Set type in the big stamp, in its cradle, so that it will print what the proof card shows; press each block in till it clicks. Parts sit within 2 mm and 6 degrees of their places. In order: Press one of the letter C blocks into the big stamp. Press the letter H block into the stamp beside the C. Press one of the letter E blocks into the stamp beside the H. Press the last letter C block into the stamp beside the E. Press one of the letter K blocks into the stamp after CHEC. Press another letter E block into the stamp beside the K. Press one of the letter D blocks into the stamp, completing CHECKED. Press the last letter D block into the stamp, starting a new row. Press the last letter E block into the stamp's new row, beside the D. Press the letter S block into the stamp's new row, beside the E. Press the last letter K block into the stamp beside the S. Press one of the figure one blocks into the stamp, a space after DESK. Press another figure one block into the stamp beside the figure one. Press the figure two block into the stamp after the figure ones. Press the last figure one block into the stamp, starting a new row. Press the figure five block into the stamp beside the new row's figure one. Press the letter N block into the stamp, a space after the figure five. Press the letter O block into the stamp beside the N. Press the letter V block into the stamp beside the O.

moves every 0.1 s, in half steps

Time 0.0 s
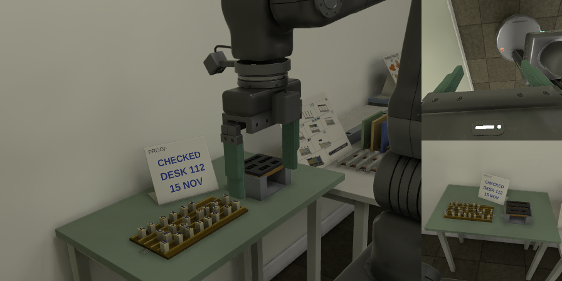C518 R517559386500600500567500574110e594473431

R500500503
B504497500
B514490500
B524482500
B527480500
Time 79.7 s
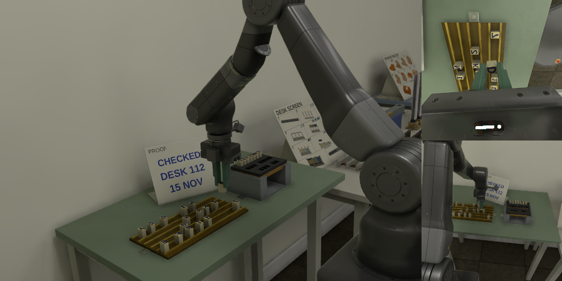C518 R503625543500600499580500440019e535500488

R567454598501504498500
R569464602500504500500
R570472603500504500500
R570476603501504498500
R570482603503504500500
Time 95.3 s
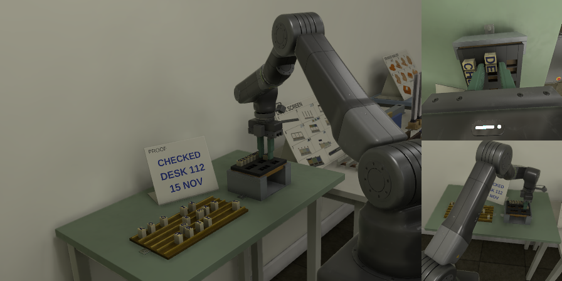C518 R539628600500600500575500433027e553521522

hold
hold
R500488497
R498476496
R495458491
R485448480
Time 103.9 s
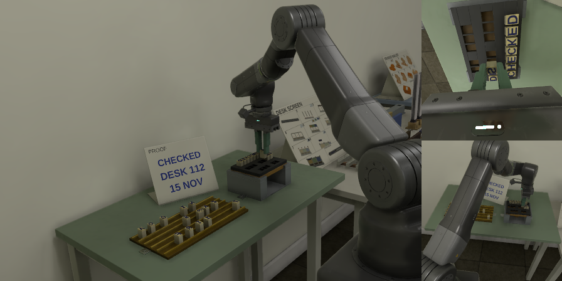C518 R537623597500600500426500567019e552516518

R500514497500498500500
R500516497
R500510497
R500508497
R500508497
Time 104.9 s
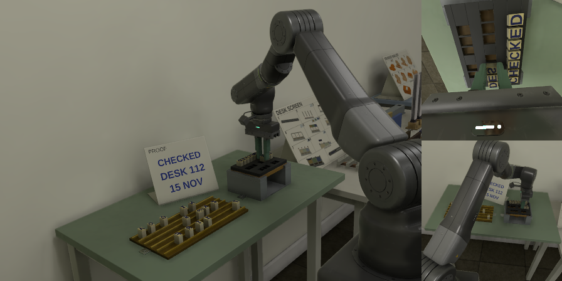C518 R537628597500600501425500566019e552519520

hold
hold
R500510497500500500510
R501502496500500500508
R501500496
hold
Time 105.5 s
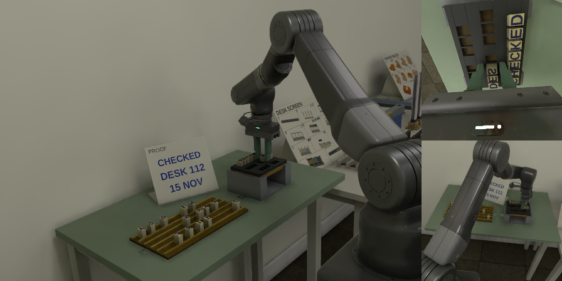C518 R537629597500600500425500567029e552519520

R500496497500500500500
hold
hold
hold
R500486497
R498474496
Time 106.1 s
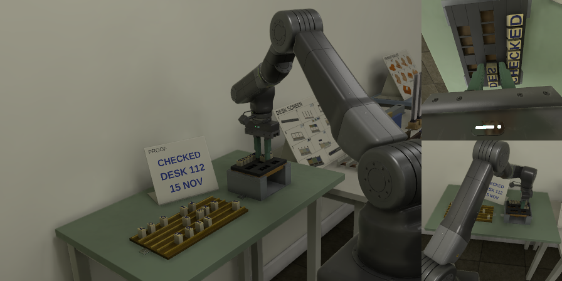C518 R536627597500600500425500567027e552519520

R492456488
R481448473
R459454450
R437470429
R421492411
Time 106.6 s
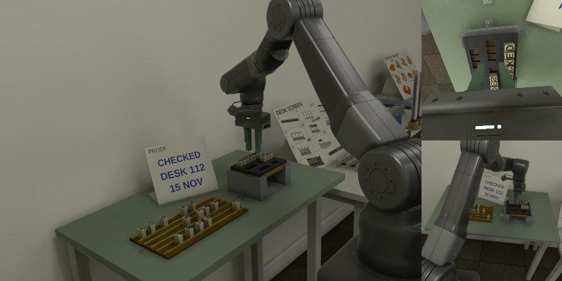C518 R526617585500600501425500567027e549510511

R415508403
R413522398
R412532400
R413540401
R415544403
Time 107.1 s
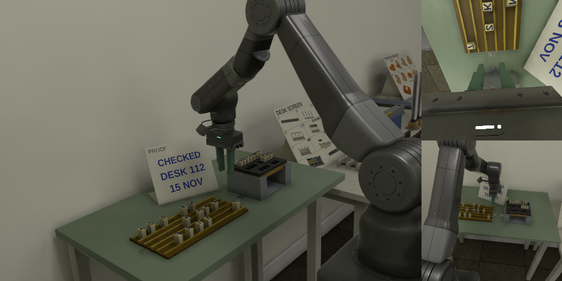C518 R505624561500600501425500567027e537506498

R422550409
R430552418
R445552435
R462546455
R481536476
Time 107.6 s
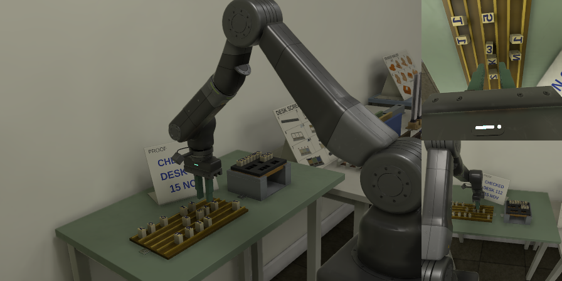C518 R487639542500600500425500567027e524510491

R495526491
R501514498
hold
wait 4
R503498500
hold
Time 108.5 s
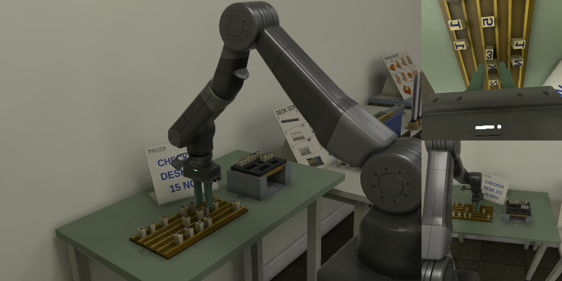C518 R487641541500600500425500567027e522513492

hold
hold
R502512501
R502522501500502500500
R500522500
R501512498
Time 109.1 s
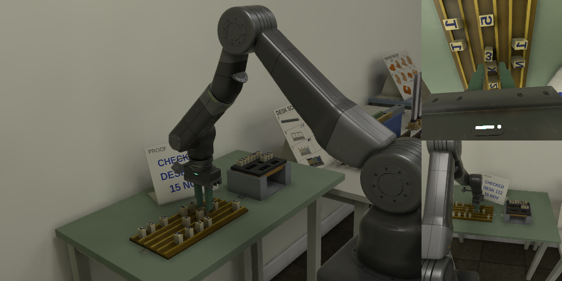C518 R487645542500600500426500567027e521515493

hold
R501500498
hold
hold
R501498498500500500473
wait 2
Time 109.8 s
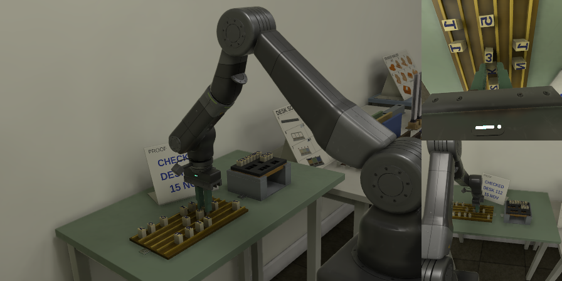C518 R487646542500600500426500567019e520515493

hold
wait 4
R502490501
R502478501
R503458500
R506442502
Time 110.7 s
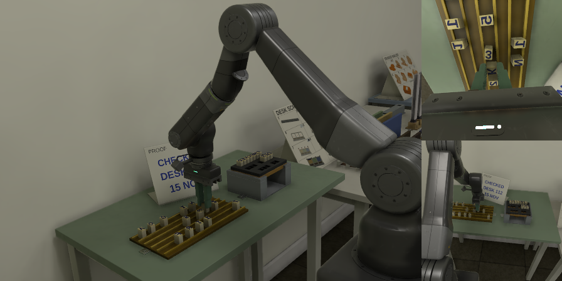C518 R487641542500600500426500567019e522513492

R519428518
R535424537
R552428556
R568438572
R577450583
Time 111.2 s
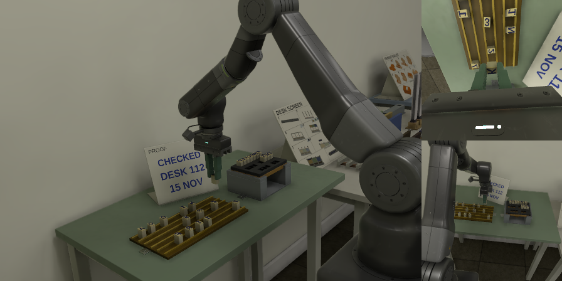C518 R498623554500600500426500567019e534504493

R582462586
R582470589
R583478591
R583486588
R580494585
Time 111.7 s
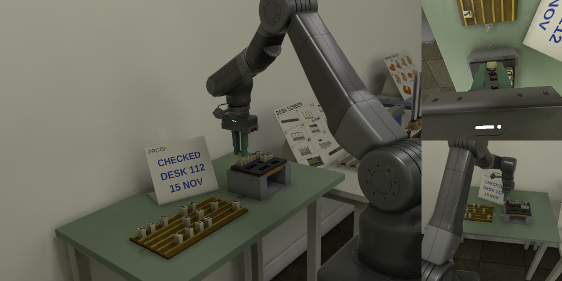C518 R519616578500600500426500567019e546506505

R571502577
R561510564
R542518543
R525524526
R512524510
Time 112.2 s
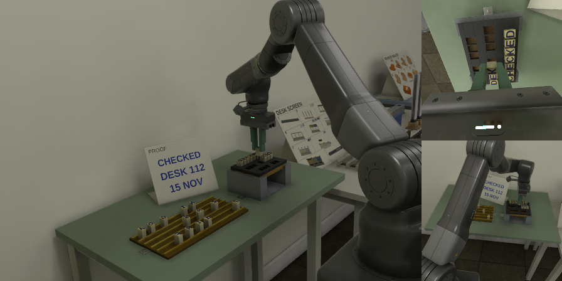C518 R533620593500600500426500567019e551514515

R504518501
R500510497500498500500
hold
hold
hold
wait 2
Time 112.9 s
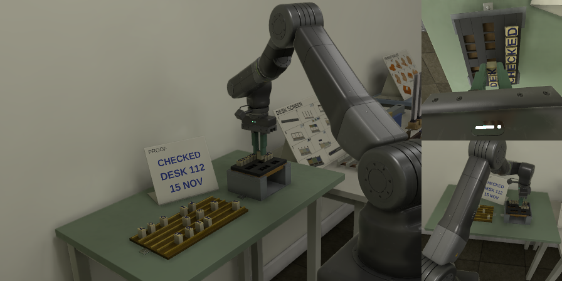C518 R534623594500600500425500567019e551515516

R499498494
hold
hold
R500498497
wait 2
R500506497
R501514498
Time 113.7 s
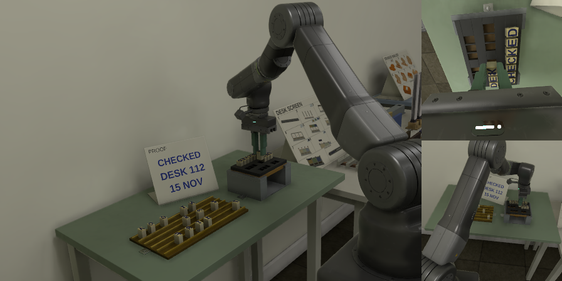C518 R534623593500600500425500567019e551515516

R500516500
R500510497
R500508497
R500508497
R500512497
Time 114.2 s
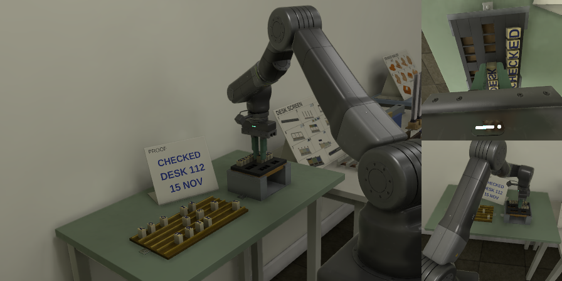C518 R534627593500600500425500567019e550517518

R500514497
R500516497
R500518497
hold
R500518497
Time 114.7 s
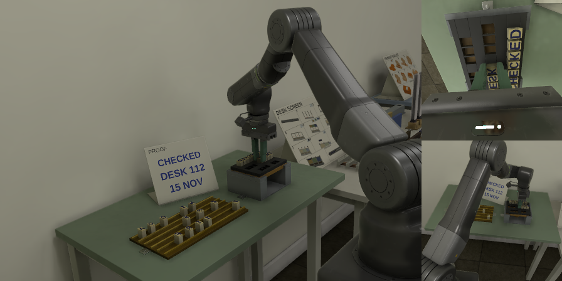C518 R534628593500600500425500567019e550518518

hold
hold
R500510497500500500510
R500502497500500500508
R500500497
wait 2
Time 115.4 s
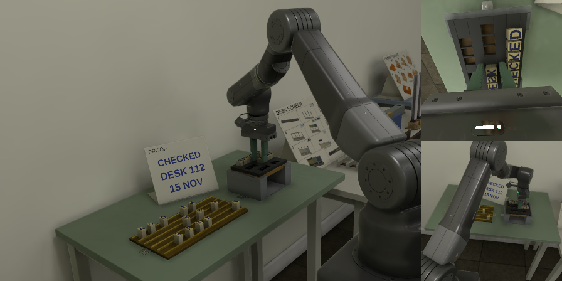C518 R533629593500600500425500567027e550518518

hold
hold
hold
R500488497
R498476496
R495462491
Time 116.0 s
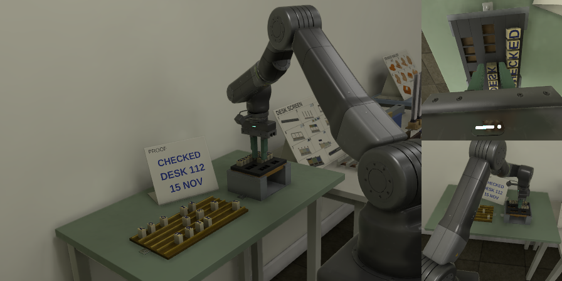C518 R533625593500600500425500567027e550516517

R490454481
R476456457
R460468433
R442484410
R435498396
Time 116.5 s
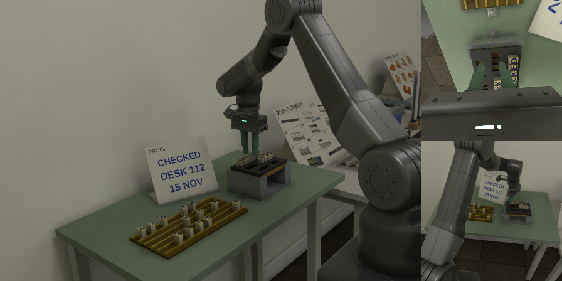C518 R525618580500600500425500567027e548507507

R433508390
R432516388
R431522390
R432528391
R434532392
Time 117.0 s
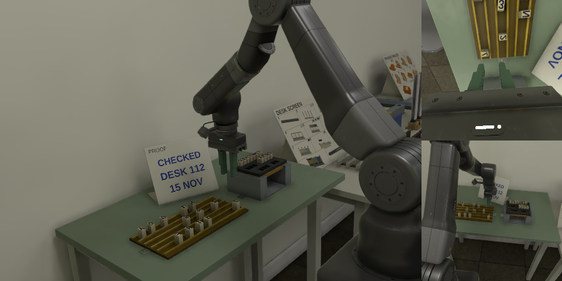C518 R505624548501600501426500567027e538500492

R435538394
R439544402
R444550411
R458552431
R474548453
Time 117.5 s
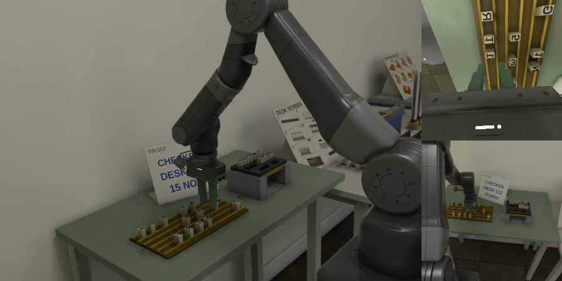C518 R490637526501600500426500567027e526503482

R488538477
R496526492
R501512498
hold
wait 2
R500500500
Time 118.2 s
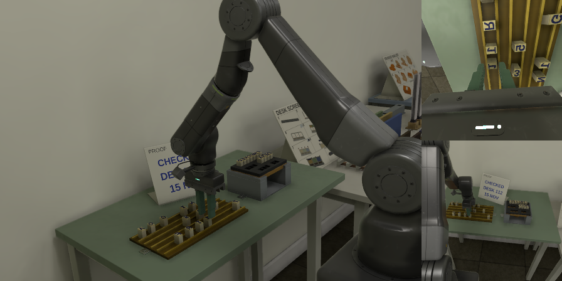C518 R489641524500600500425500567027e522506482

R500502500
R503510500
R503520500
R503520500
R500514500
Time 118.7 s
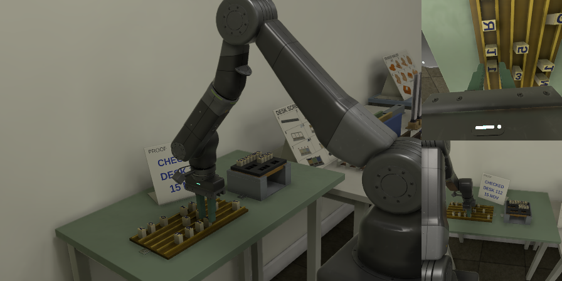C518 R489645524500600500425500567027e520509484

hold
hold
hold
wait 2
R504500501
hold
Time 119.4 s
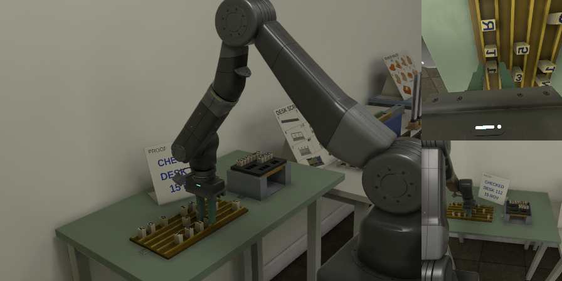C518 R490646524500600500425500567027e520509484

hold
hold
R500498500500498500473
hold
hold
hold
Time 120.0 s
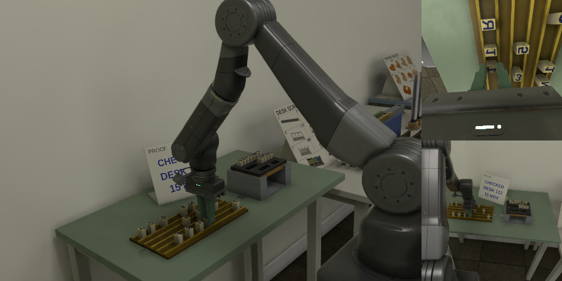C518 R489646525500600500425500566019e520509484

hold
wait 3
R501490498
R503476500
R504456501
R506438505
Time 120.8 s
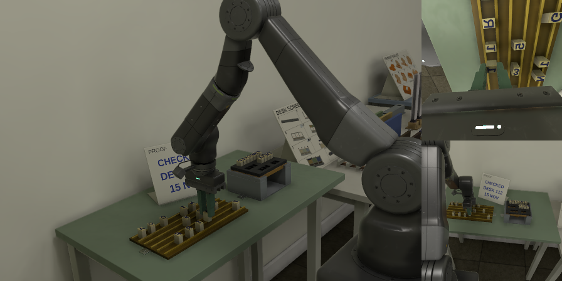C518 R490639525500600500425500566019e522506483

R516428524
R530424548
R548430574
R558440590500502500500
R564452601
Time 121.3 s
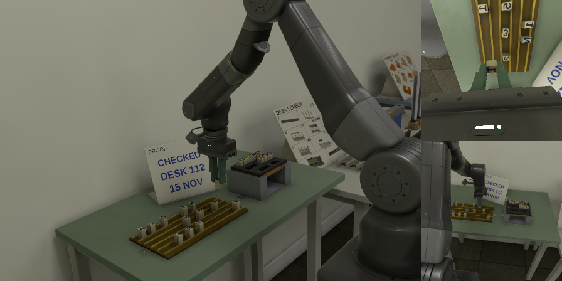C518 R500622542500600500425500567019e535498485

R566462605
R568472606
R568478606
R568486606
R566494605
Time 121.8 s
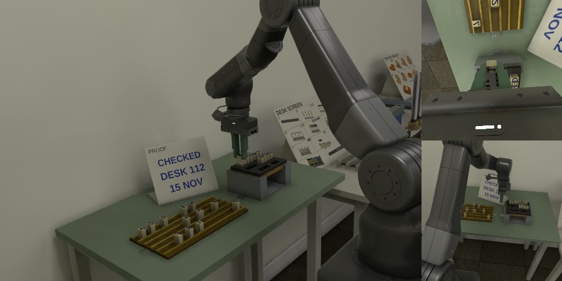C518 R518616571500600500425500567019e545502499

R560502594
R550508578
R535518555
R523524535
R510524516
